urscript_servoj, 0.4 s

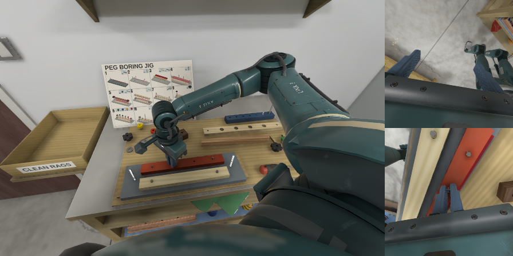R joints 94 46 -109 117 -95 74 150, 390 -171 60, 0 0 -100, 98 20 0, 8. L joints 47 114 -32 108 111 -101 4, 271 514 289, 0 0 -100, 0 -100 0, 110. Torso joints 426. Base. Head -36 42. Camera 97 -49 501, 60 -44 -67, -59 -81 0
servoj([1.6390, 0.8020, -1.9008, 2.0463, -1.6607, 1.2998, 2.6176]) # right
rq_move(237) # right
servoj([0.8229, 1.9829, -0.5586, 1.8784, 1.9332, -1.7673, 0.0765]) # left
rq_move(0) # left
set_torso([0.426])
set_base([0.000, 0.000, 0.0000])
set_head([-0.6262, 0.7315])

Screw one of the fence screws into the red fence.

servoj([1.6232, 0.8049, -1.8820, 2.0461, -1.6671, 1.3123, 2.9137]) # right
rq_move(202) # right
set_base([0.000, 0.000, -0.0001])
